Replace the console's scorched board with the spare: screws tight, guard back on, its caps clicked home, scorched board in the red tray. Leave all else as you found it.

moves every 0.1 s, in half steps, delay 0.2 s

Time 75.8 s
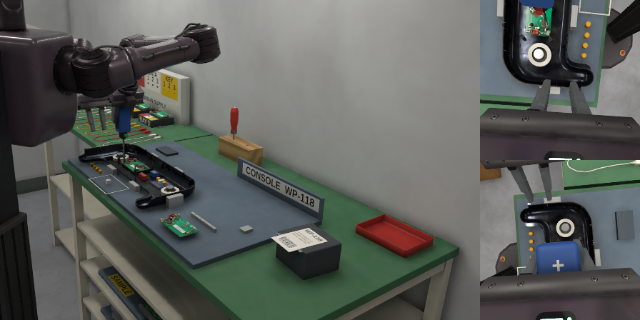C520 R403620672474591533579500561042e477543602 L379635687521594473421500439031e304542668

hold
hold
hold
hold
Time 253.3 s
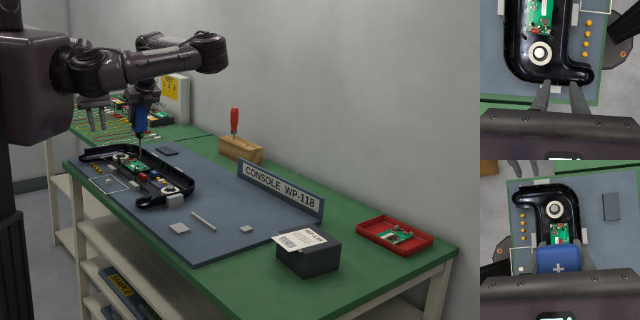C520 R419616663474591534579500561042e483546582 L379635688521594473421500439030e302543671

hold
hold
hold
R497480497
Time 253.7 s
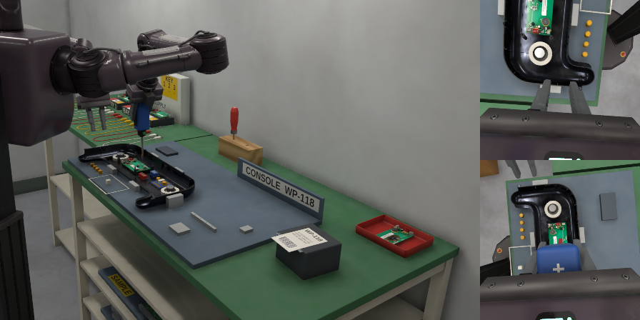C520 R421615664474591534579500561042e483546582 L379635688521594473421500439030e302543671

R501460499500502500500
R517446506500510500500
R538442514500522500500
R572460531500540500500
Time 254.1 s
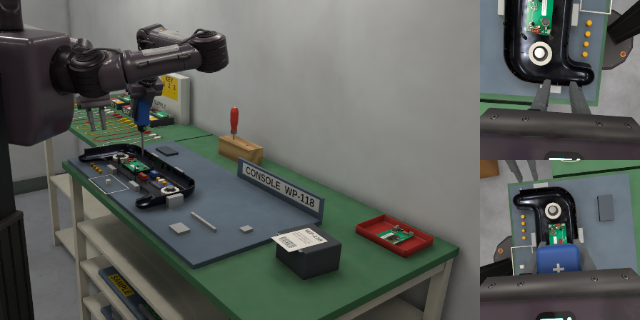C520 R421609664475591534580500559042e483545581 L379635688521594473421500439030e302543671

R603482544500556500500
R620496547501564499500e499494501
R623498547500568497500
R621496546500568497500
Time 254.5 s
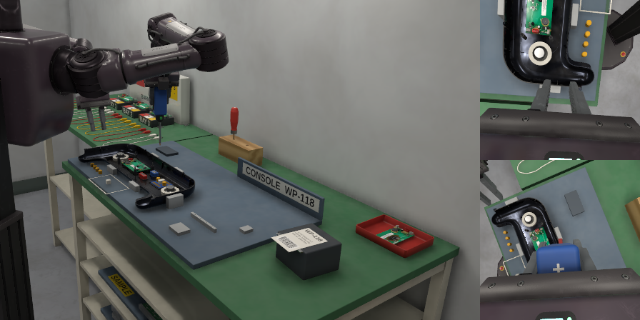C520 R440603672487591540596501529042e483544579 L379635688521594473421500439030e302543671

R620498544501568499500
R621498546501568499500
R621496543501568499500
R620496541500568497500e473484565
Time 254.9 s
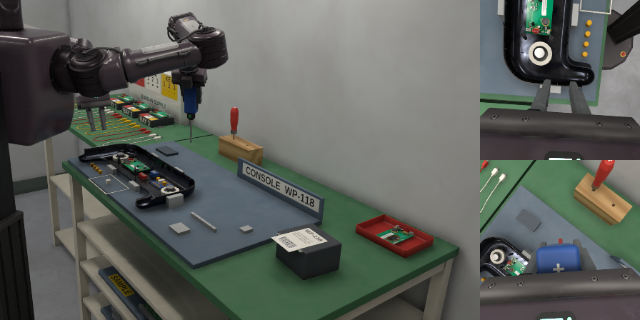C520 R468603683510591541597500477042e483543582 L379635688521594473421500439030e302543671

R619496543500566497500e465484576
R610494542501560499500e459492585
R599496539501548499500e453500587
R582498539500530497500e447506584
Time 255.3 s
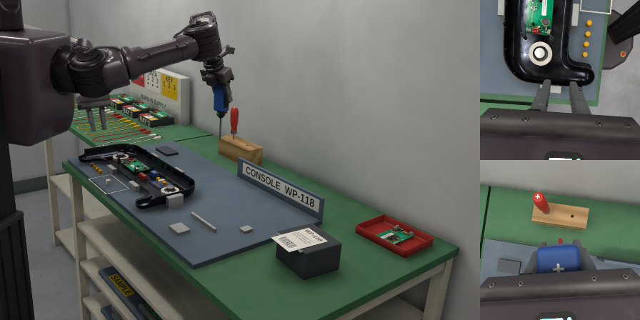C520 R495603693529591531574500433042e478540595 L379635688521594473421500439030e301543671

R568502538500516497500e439512587
R551506535e436516581
R536508527e435526574
R519510515
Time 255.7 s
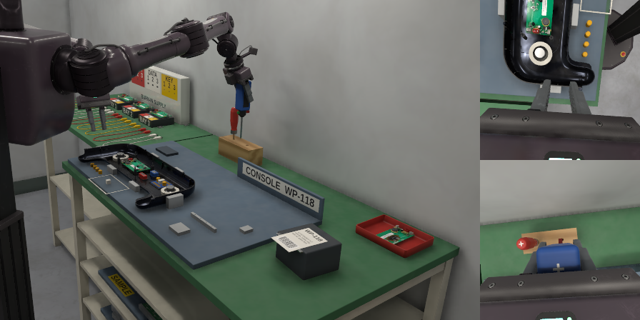C520 R513604702534591524558500419042e467541612 L379635688521594473421500439030e301543671

R503512503
R495510494
hold
hold
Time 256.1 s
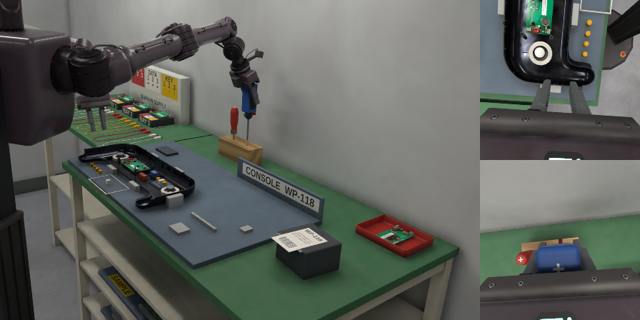C520 R518607706535590525558500419042e459545621 L379635688521594473421500439030e301543671

R493496493
hold
hold
R493498490
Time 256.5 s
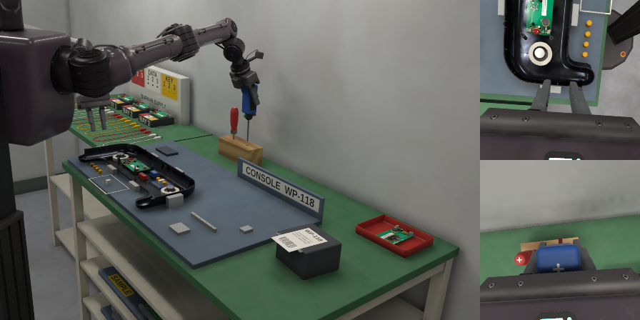C520 R518608706535590525559500419042e460545621 L379635688521594473421500439030e301543671

R493498487
R493510487
R495526488
R493542493
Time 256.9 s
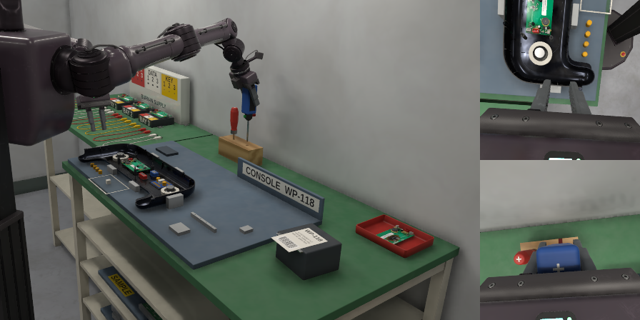C520 R518608705535590525559500419042e461545620 L379635688521594473421500439030e301543671

R495552494
R495554494
R495548494
R495534494
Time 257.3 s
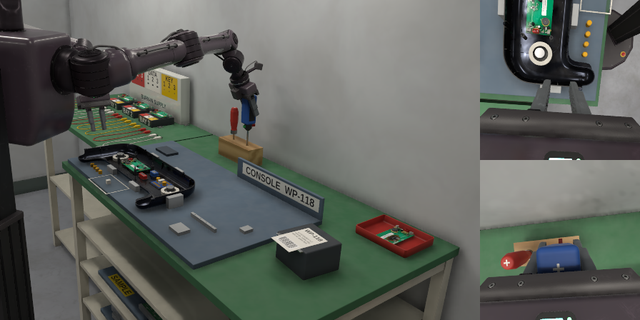C520 R518619705535590525558499419042e463549619 L379635688521594473421500439030e301543671

R495520494
R493506493
hold
hold
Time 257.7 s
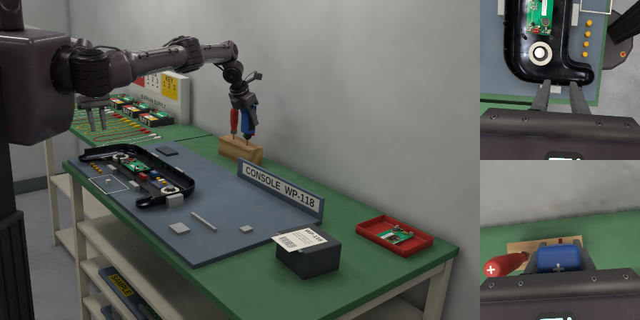C520 R518627705535590525559500419042e464553619 L379635688521594473421500439030e301543671

hold
hold
hold
R493496490
hold
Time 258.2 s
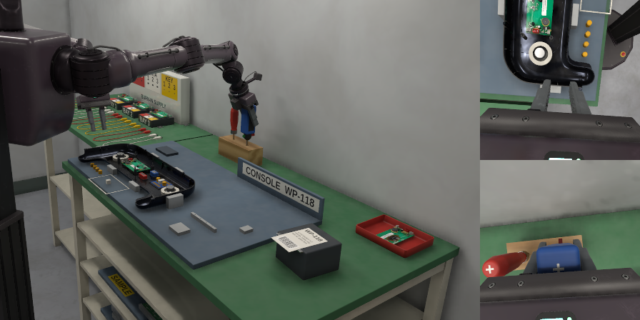C520 R518627705535590525559500419042e464553618 L379635688521594473421500439030e301543671

hold
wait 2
R493498493499500501520
hold
hold
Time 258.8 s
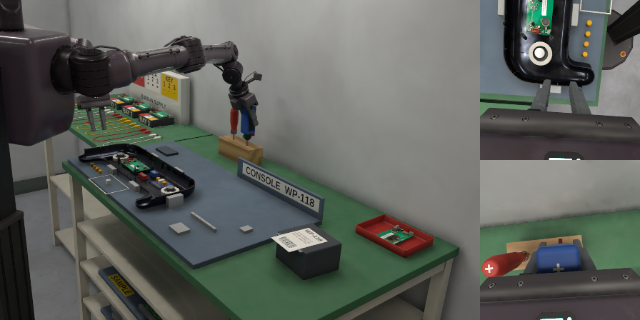C520 R518627704535590526559500419042e465553617 L379635688521594473421500439030e301543671

hold
hold
hold
R495496494
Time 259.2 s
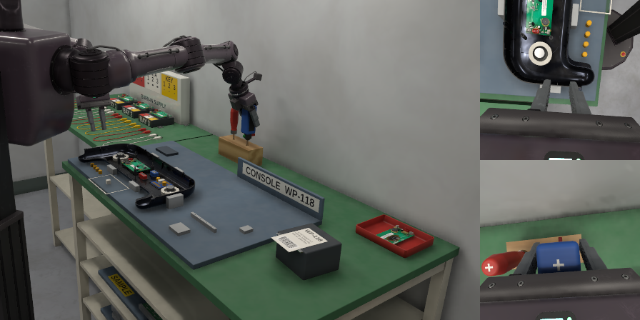C520 R517627704535590525559500419062e465553618 L379635688521594473421500439030e301543671

R489482491
R484464485
R474440478
R466424475e512456475
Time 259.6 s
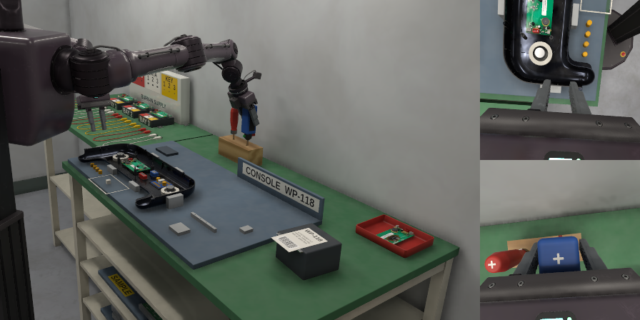C520 R516625703535590525559500419062e466552617 L379635688521594473421500439030e301543671

R459430473499492499500
R451448474497480500500
R440478474493462501500
R427506472489446502500
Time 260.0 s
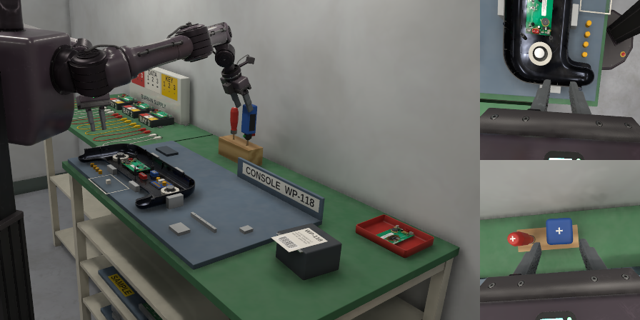C520 R509610698534590526562499422062e471543608 L379635688521594473421500439030e301543671

R420520470489438502500
R418520470490436504500e515500469
R416520468488436505500
R416520468487436504500
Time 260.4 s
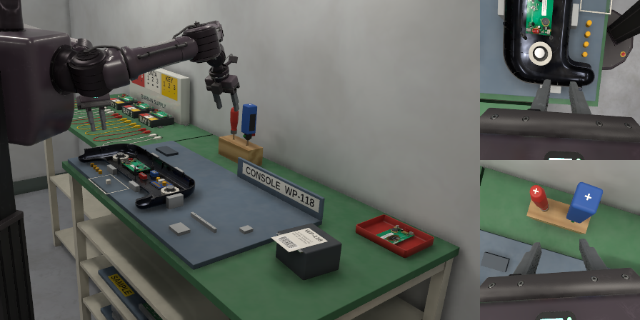C520 R493612692521593531589496454062e477542598 L379635688521594473421500439030e301543671

R416520468489436502500
R418522467489436502500
R421522467489436502500
R422522466489436502500e494492511
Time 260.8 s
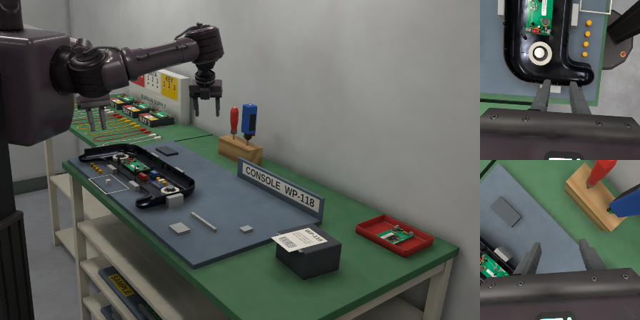C520 R475617686504596528600495503062e479542592 L379635688521594473421500439030e301543671

R423524467490438501500
R428524469492438497500
R432528468495440494500
R435530468496440493500
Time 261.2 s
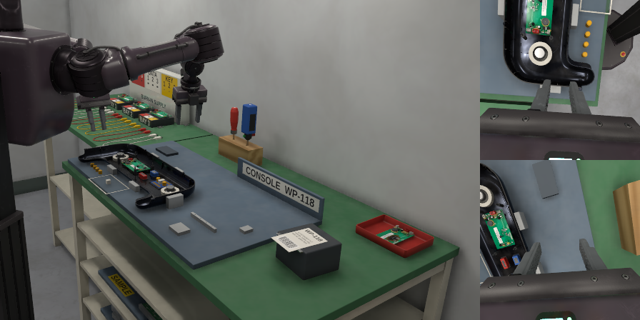C520 R458622679491598519587498550062e479541593 L379635688521594473421500439030e301543671

R436532469495440491500
R437532471495442491500e482492533
R436532472497440491500
R437530471497440491500
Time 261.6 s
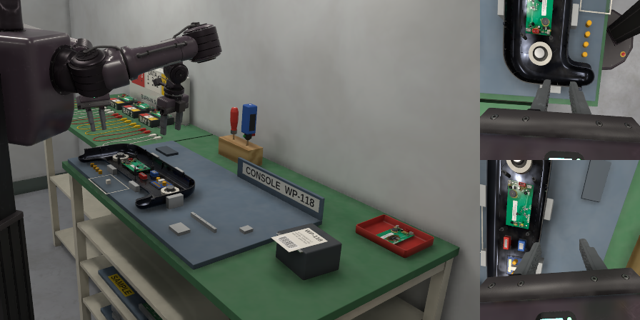C520 R444630672490599510554496584062e477542597 L379635688521594473421500439030e302543671

R437532471497442491500
R437532471497440491500
R440532471497442491500e469498545
R444530472497444491500e467496544
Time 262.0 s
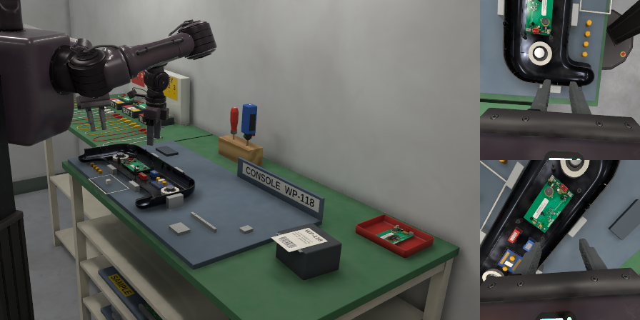C520 R430637666493600505510496599062e473541604 L379635688521594473421500439030e302543671

R451524477497452494500e467496538
R460520480497462494500e469498534
R474512486499474496500e479502525
R483506491500486497500
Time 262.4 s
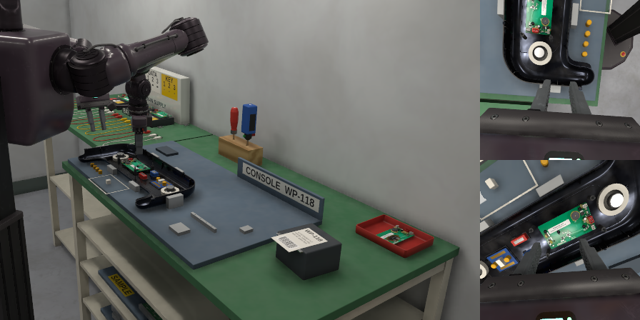C520 R419644661498600500470499595062e467540612 L379636688521594473421500439030e302543671

R493502495500494500500
hold
hold
R499498499
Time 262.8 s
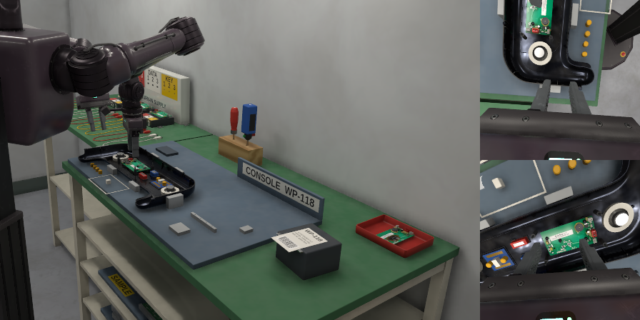C520 R416645659500600500460500592062e464540615 L379635688521594473421500439030e302543671

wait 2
R500498500
R501500501
R501500501
hold
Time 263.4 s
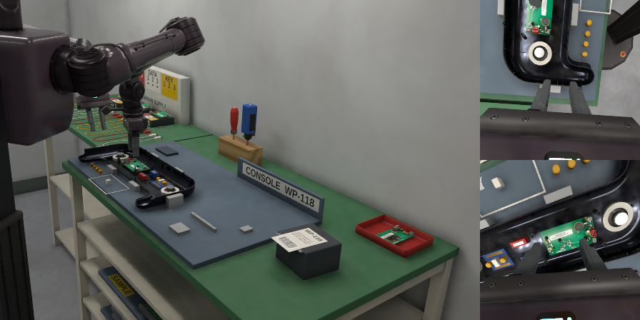C520 R416645660500600500461500592062e464540615 L379635688521594473421500439030e302543671

hold
R499508496500500500460
R499520496500500500460
R499532499501500499460
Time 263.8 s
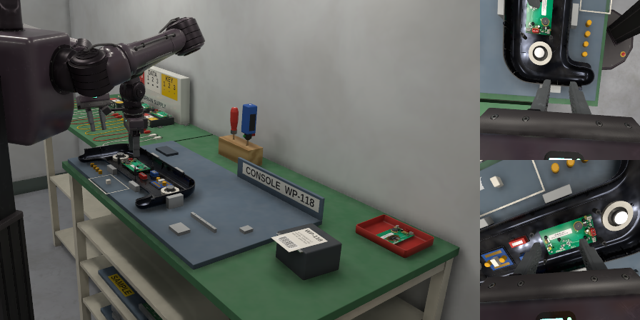C520 R416646660500600500461500592062e464540615 L379635688521594473421500439030e302543671

R499536499
R500528500500500500460
R500516497500500500470
R500506497
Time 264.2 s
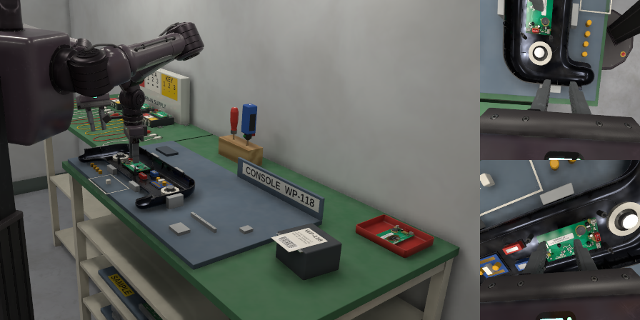C520 R416653660500600500461500592036e463544617 L379635688521594473421500439030e302543671

hold
hold
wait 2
R500508497500498500500
R502514496500496500500
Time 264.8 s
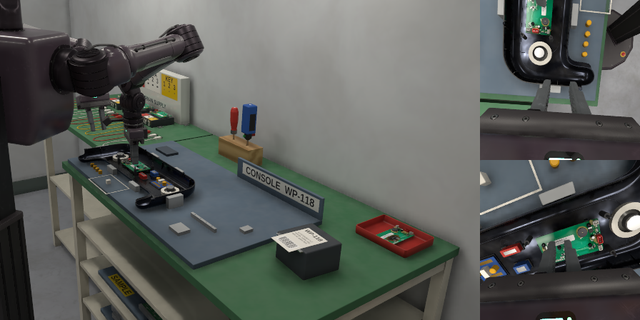C520 R417654660500600500461500592013e463545618 L379635688521594473421500439030e302543671

R500516497500496500500
R499512499
R499506499
hold
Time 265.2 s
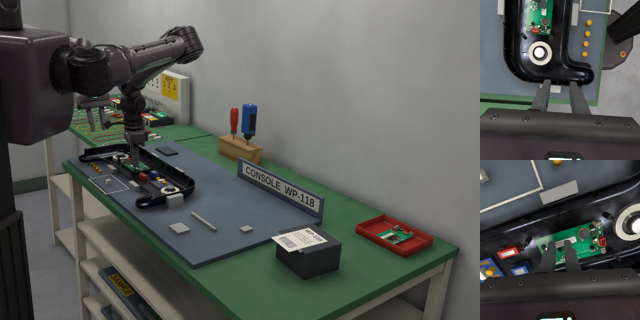C520 R417657660500600500459500591013e463546618 L379635688521594473421500439030e302543671

hold
R500498494
hold
R502500496
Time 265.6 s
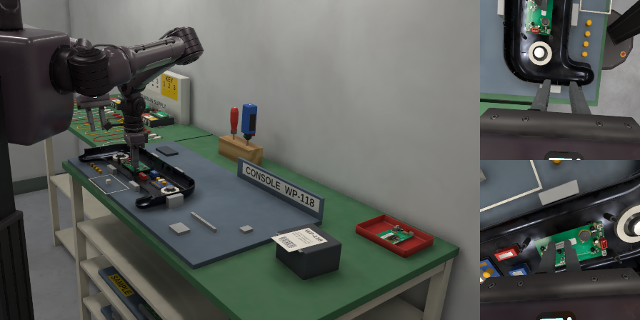C520 R417658660500600500458500591013e463547619 L379635688521594473421500439030e302543671

hold
hold
R499498499
hold
hold
R499498499500500500497
R499498499500500500496
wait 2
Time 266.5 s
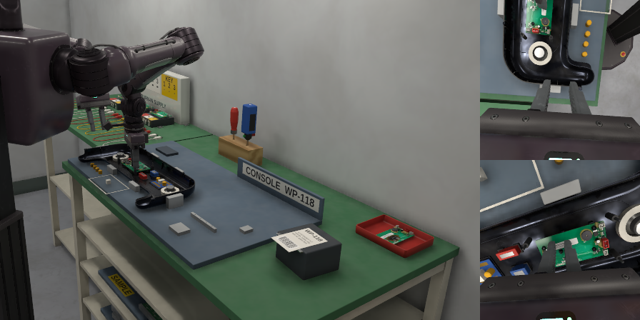C520 R417658659500600500459500591013e463547618 L379635688521594473421500439030e302543671

hold
R500498497500500500497
hold
hold
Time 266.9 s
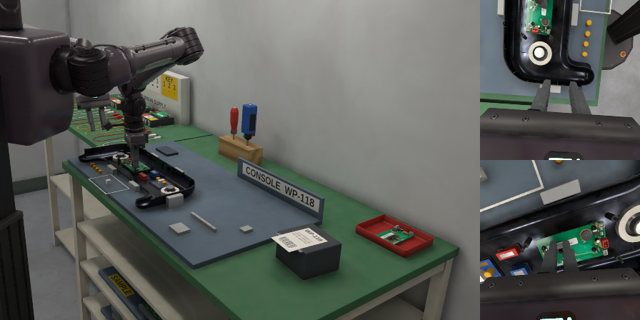C520 R417658659500600500458500591007e463547618 L379635688521594473421500439030e302543671

R499500499
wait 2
R499482499
R499464499
R500446494501502501500e506468483
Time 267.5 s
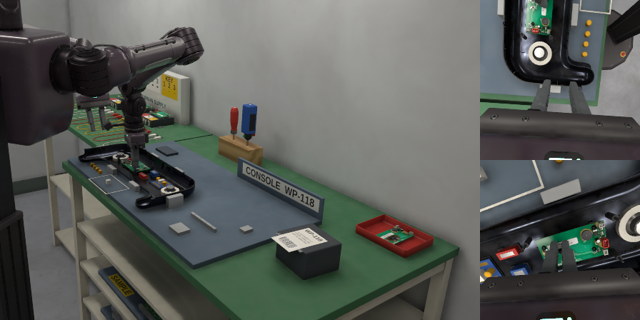C520 R417658659500600500459500591006e463547618 L379635688521594473421500439030e302543671

R506436483500506503500
R526452457498518510500
R545476428499530520500
R559492407498538527500
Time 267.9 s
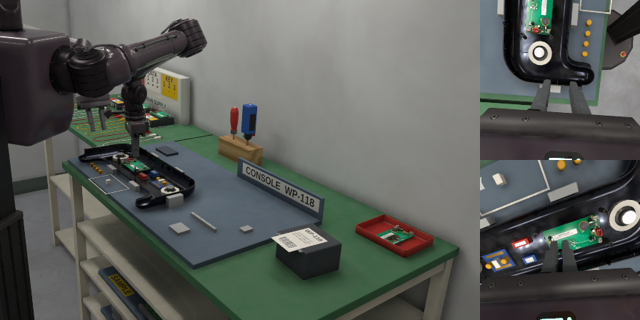C520 R418646657498600500462499593006e466541614 L379635688521594473421500439030e301543671

R562496402498540527500
R559498405496540525500
R554498409496540525500
R550498416498538524500
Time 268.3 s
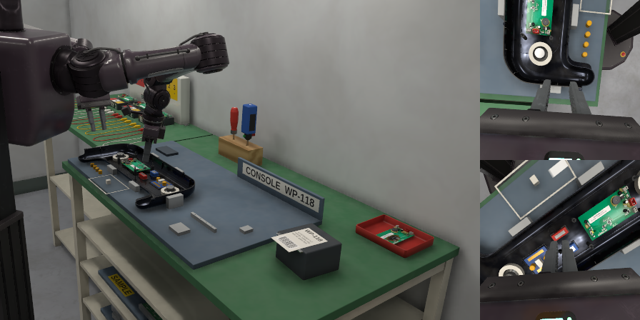C520 R432644637479598502491496599006e483547583 L379635688521594473421500439030e301543671

R547498421499536523500
R550498418502536523500e455560351
R556498413505538523500e435532356
R560498409508540523500e419498365
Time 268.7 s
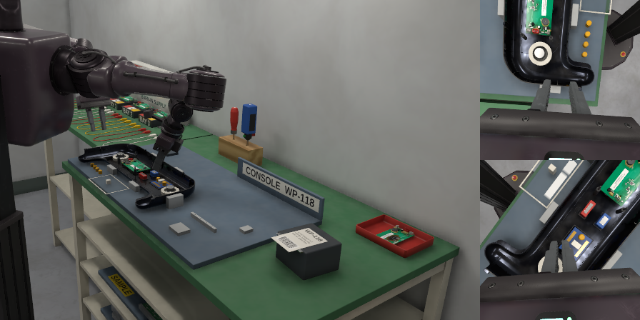C520 R443644619462592510520497598006e483563545 L379635688521594473421500439030e301543671

R564494410512542522500e411486383
R567494411515542522500e409490405
R564496410515542522500e418482429
R564496413515542522500e440472450
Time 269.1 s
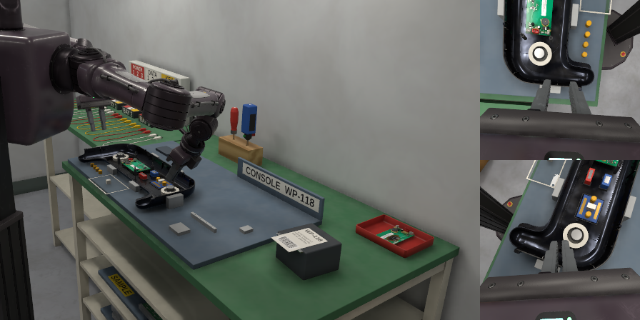C520 R457643599453583531550497586006e465565514 L379636688521594473421500439030e302543671

R561496419513538520500e455484469
R549500433509532516500
R531510455507522510500
R517524474504512507500 L497498500
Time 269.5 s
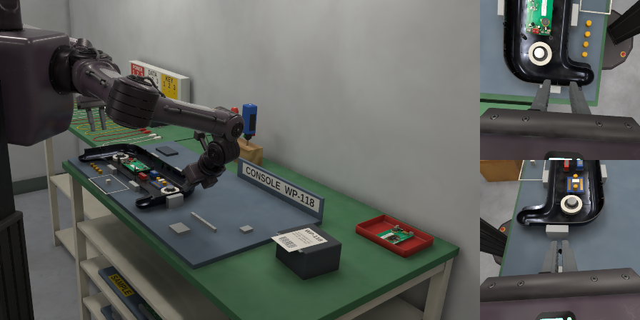C520 R472642580453570554574498567006e450561501 L379635688521594473421500439030e302543671

R506538489
R500542497
R497532500
R497520500
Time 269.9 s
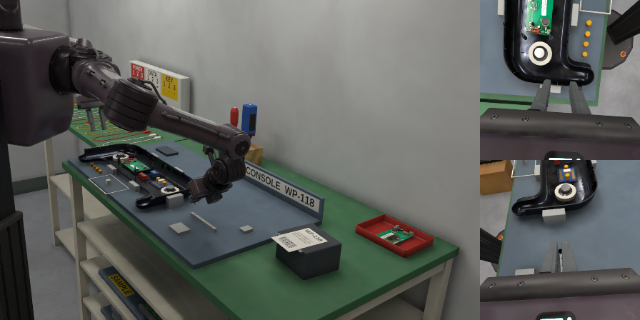C520 R475649575455567559579500561006e449562501 L379635688521594473421500439030e302543671

hold
hold
hold
hold
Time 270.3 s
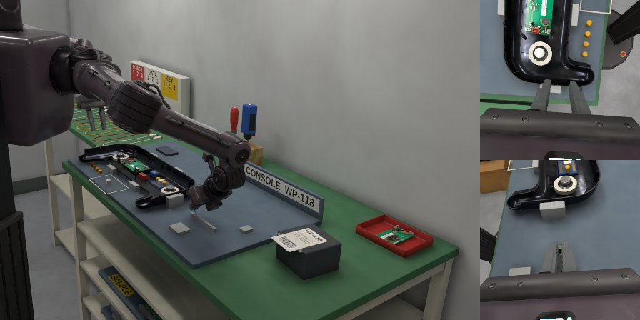C520 R475653575455567559579500561006e451564502 L379635688521594473421500439030e302543671

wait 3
R499506499
R499512496
R500508497
hold
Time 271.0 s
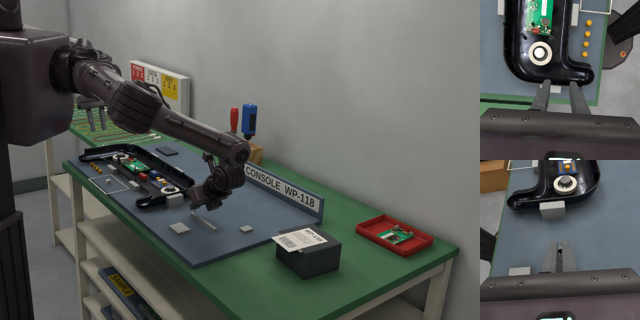C520 R475653575455567559579500561006e451564502 L379635688521594473421500439030e302543671

hold
hold
R496498498
hold
hold
